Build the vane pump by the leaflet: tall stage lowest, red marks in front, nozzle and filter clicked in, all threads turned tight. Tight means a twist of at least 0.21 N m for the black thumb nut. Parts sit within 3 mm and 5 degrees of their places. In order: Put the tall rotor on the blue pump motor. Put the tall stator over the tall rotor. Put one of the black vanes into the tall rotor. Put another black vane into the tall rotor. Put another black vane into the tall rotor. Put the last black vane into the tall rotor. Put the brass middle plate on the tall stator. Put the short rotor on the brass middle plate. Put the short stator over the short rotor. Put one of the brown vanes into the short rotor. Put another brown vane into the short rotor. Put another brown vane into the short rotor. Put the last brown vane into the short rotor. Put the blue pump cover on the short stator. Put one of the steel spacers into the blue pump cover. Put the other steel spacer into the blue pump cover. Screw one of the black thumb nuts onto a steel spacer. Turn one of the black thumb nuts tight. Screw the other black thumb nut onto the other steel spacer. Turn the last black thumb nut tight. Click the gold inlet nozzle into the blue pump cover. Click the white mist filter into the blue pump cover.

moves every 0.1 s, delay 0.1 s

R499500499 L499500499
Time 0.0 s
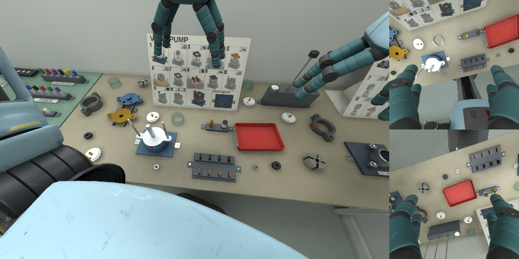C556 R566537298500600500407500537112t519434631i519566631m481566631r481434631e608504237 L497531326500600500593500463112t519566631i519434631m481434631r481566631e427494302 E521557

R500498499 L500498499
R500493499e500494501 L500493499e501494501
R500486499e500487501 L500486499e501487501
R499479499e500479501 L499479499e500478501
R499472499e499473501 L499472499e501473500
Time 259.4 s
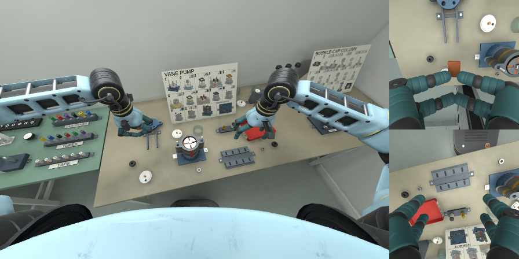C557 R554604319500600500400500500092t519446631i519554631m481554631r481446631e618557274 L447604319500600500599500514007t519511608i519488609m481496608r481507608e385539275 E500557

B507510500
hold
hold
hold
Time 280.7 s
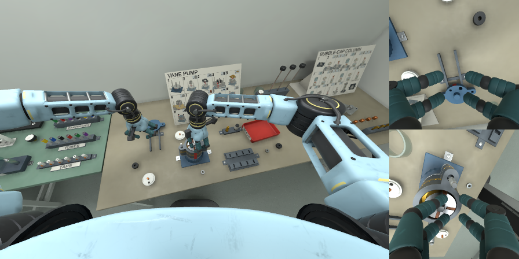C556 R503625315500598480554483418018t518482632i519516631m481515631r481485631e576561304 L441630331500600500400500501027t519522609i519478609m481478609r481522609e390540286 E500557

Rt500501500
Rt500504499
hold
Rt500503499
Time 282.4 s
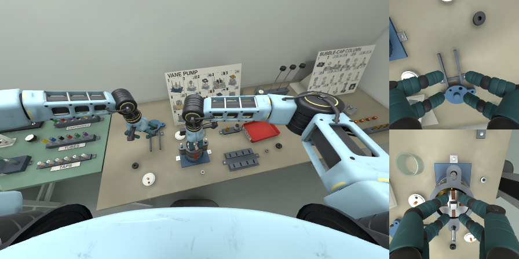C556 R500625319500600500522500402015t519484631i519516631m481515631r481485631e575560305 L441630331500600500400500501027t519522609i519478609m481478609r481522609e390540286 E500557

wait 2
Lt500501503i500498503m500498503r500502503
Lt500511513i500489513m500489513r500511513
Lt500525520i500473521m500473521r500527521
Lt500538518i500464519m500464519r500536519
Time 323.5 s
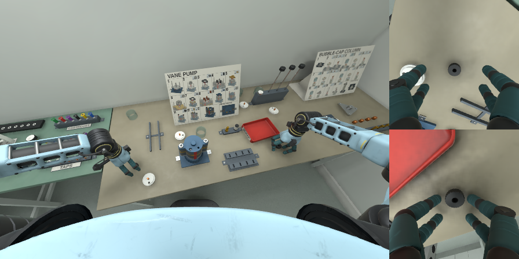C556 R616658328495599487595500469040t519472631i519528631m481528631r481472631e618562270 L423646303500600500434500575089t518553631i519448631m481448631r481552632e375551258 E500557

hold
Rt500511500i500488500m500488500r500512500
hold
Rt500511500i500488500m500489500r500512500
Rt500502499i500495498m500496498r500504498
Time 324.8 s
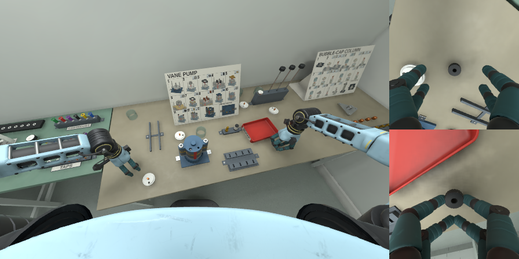C556 R610652328498599487599500483023t519481630i519520631m481506626r481494626e620560269 L423646303500600500434500575089t518553631i519448631m481448631r481552632e375551258 E500557

R441464498499454500500
R441466498499453500500e495493513
R443468498499452500500e493491517
R445470498499451500500e492492518
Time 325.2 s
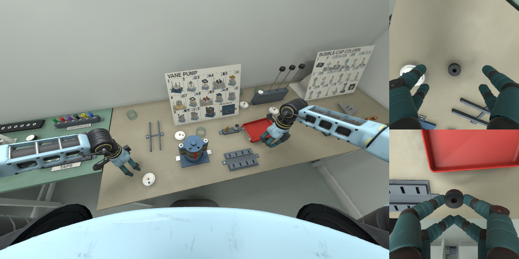C556 R593641327505599487596499529023t519481630i519520631m481506626r481494626e620557270 L423646303500600500434500575089t518553631i519448631m481448631r481552632e375551258 E500557

R447471498499451501500
R448472498499451501500
R449472498499452501500
R450473498499452500500
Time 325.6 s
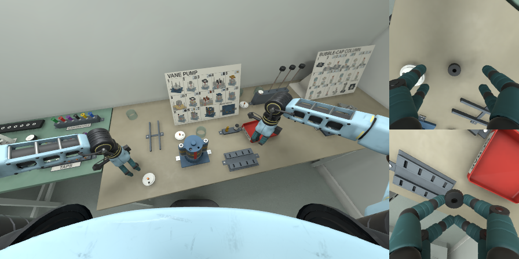C556 R577632327511599490569500573023t519481630i519520631m481506626r481494626e618555275 L423646303500600500434500575089t518553631i519448631m481448631r481552632e375551258 E500557

R451473498500452500500
R451473498500452500500
R450473498500452501500
R449473497499452500500
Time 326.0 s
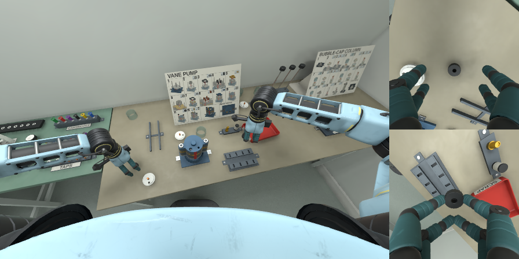C556 R562624327514599496525500597023t519481630i519520631m481506626r481494626e613554281 L424646303500600500434500575089t518553631i519448631m481448631r481552632e375551258 E500557

R448474497499451500500
R446475497499451500500
R442478497500451501500
R438482497500452501500
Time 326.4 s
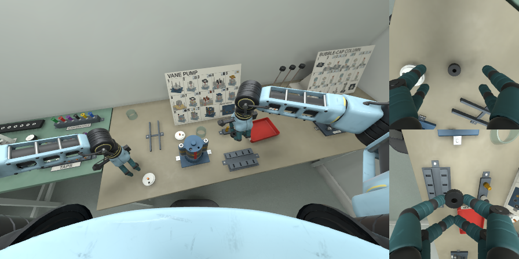C556 R546616327515599503474501597023t519481630i519520631m481506626r481494626e606552289 L424646303500600500434500575089t518553631i519448631m481448631r481552632e375551258 E500557

R435488498500453501500e456495531
R432494497499455500500e453497530
R438502497499461500500e453499526
R450508497500469501500
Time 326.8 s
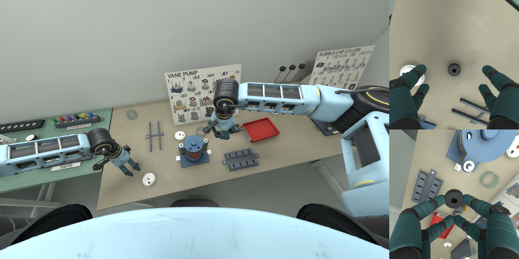C556 R526613327512599509432502573023t519481630i519520631m481506626r481494626e595551299 L424646303500600500434500575089t518553631i519448631m481448631r481552632e375551258 E500557

R467511498500479501500
R482508498
hold
hold
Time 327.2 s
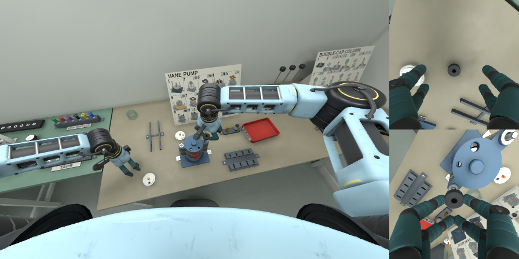C556 R516616326509599511417502556023t519481630i519520631m481506626r481494626e585552303 L424646303500600500434500575089t518553631i519448631m481448631r481552632e376551258 E500557

hold
R501500499
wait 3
R503500499
hold
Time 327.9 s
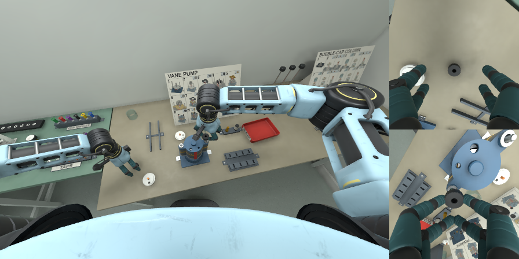C556 R515616326509599511416501555023t519481630i519520631m481506626r481494626e584552304 L424646303500600500434500575089t518553631i519448631m481448631r481552632e375551258 E500557

hold
hold
hold
R502501497500499501500
R503503496500499502500
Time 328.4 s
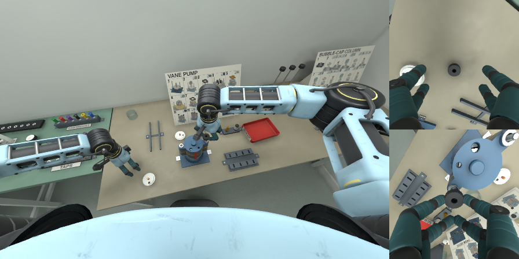C556 R515616326509599511417501555023t519481630i519520631m481506626r481494626e585552303 L424646303500600500434500575089t518553631i519448631m481448631r481552632e375551258 E500557

R503505496
R502506497
R501507498
R501508499
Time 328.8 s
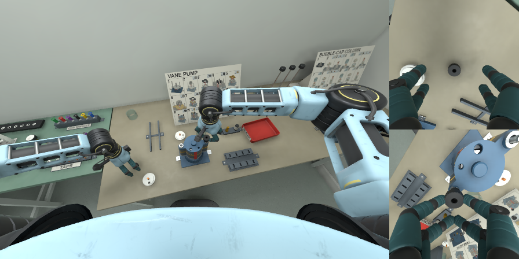C556 R516618326507599511416500554023t519481630i519520631m481506626r481494626e586553303 L424646303500600500434500575089t518553631i519448631m481448631r481552632e375551258 E500557

hold
R501505499
hold
R501501499
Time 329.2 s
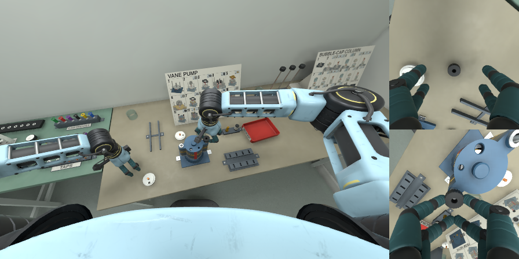C556 R516620326507599511416500554023t518481630i519520631m481506626r481494626e586554303 L424646303500600500434500575089t518553631i519448631m481448631r481552632e375551258 E500557

hold
hold
R502499498500503500500t500514496m500493497r500508497
R502499498500507500500
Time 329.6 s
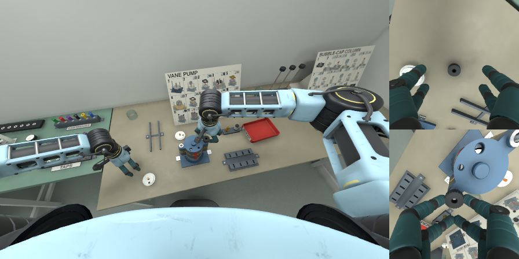C556 R516620326507599511416500554023t518481630i519520631m481506626r481494626e586554303 L424646303500600500434500575089t518553631i519448631m481448631r481552632e375551258 E500557

R503499497500519500500t500513496i500478490m500494497r500506497
R505500495500532501500i500478491m500494497r500506497
R506500493500549501500t500512496
R506500491500564501500i500479491r500505497
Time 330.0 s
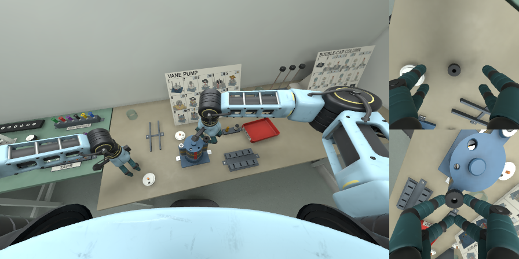C556 R517620325509599509429500570023t518481630i519520631m481506626r481494626e586554303 L424646303500600500434500575089t518553631i519448631m481448631r481552632e375551258 E500557

R505499489500573500500
R504500488500578500500
R501500487500580500500
R499500488500581500500i500479492m500495498r500505498
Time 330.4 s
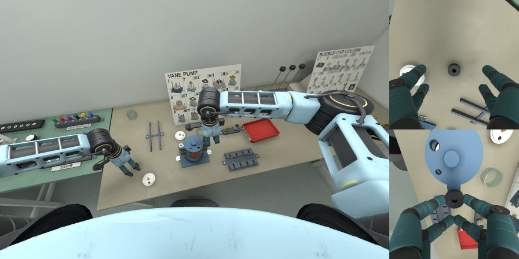C556 R518620322512599501495500600023t518481630i519520631m481506626r481494626e585557302 L424646303500600500434500575089t518553631i519448631m481448631r481552632e375551258 E500557

R497499488500581500500
R495499490500581500500
R493500491500581500500
R492500493500581500500
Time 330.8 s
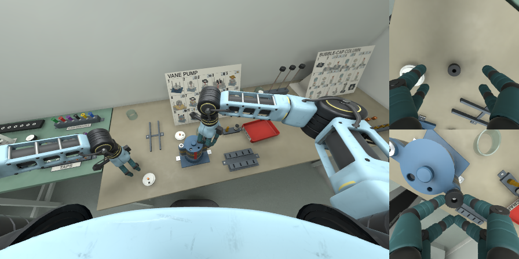C556 R516620319509599492571500570023t518481630i519520631m481506626r481494626e585561302 L424646303500600500434500575089t518553631i519448631m481448631r481552632e375551258 E500557

R491500495500581500500
R491500497500581500500
R491500500500581500500
R491500502500581501500
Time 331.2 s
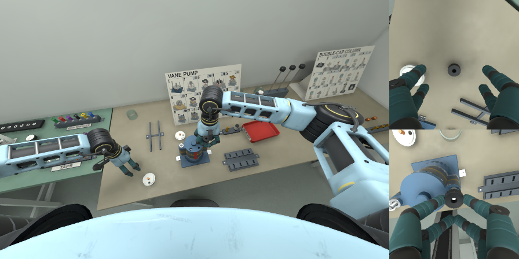C556 R513620318500599488600500494023t518480631i519520631m481506626r481494626e586564300 L424646303501600500434500575089t518553631i519448631m481448631r481552632e376551258 E500557

R492499504500581501500
R493500506500581501500
R495499508500581501500
R497500509500581501500
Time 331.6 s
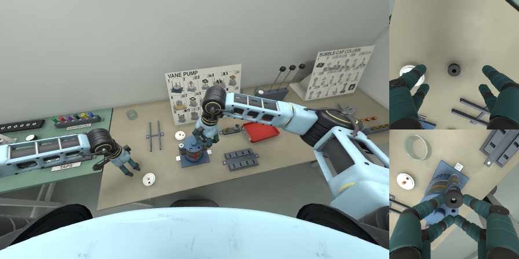C556 R510620319490599493562500422023t518480631i519519631m481506626r481494626e588567298 L424646303500600500434500575089t518553631i519448631m481448631r481552632e375551258 E500557

R499500510500581500500
R501500510500581500500
R504500510500581500500
R506499509500581501500e498509497
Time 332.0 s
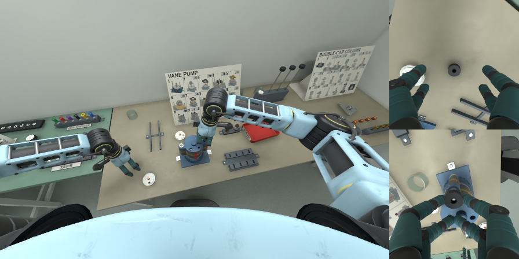C556 R509621323488599502483500401023t518480631i519519631m481506626r481494626e589570297 L424646303501600500434500575089t518553631i519448631m481448631r481552632e376551258 E500557

R508499508500581501500e497508498
R510499506500579501500
R510500504500571500500
R509500502501559500500
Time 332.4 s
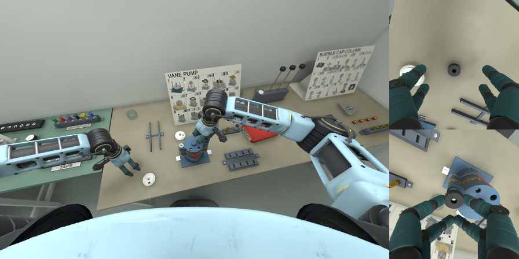C556 R511620326493599510416499446023t518480631i519520631m481506626r481494626e588573296 L424646303500600500434500575089t518553631i519448631m481448631r481552632e376551258 E500557

R507500500501540500500
R505499499501523500500
R503499499
hold
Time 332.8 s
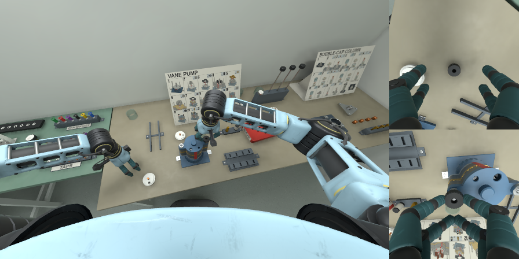C556 R513620326498599513401499487023t518480631i519520631m481506626r481494626e587575295 L424646303500600500434500575089t518553631i519448631m481448631r481552632e376551258 E500557

hold
hold
R501500499500496500500t500509497i499484494m500496498r500504498
R500500498500491500500t500503499i500495498m500499499r500501499
R499500498500480500500t500499500i500501500m500501500r500499500
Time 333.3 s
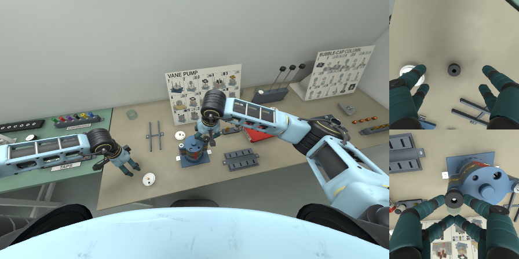C556 R513620326498599513401499488024t518480631i519520631m481506626r481494626e587576295 L424646303500600500434500575089t518553631i519448631m481448631r481552632e375551258 E500557

R497500497500467499500t500497500i500503500m500503500r500497500
R494499496500450500500t500495500i500504500m500505501r500495501
R493499494501435500500t500493500i500505500m500513503r500488503
R493499492501425500500t500495500i500503500m500514503r500486503
